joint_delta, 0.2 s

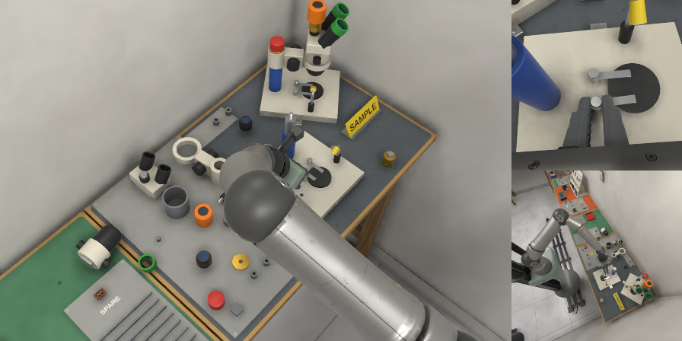R joints -16 56 -39 104 -20 26 101, 529 -261 34, -5 -64 -77, -100 3 4, 11. Torso joints 506. Base. Camera 113 361 1118, 37 -42 -83, -74 -67 1

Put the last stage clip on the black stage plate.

R500500500500500500500516 B500500500
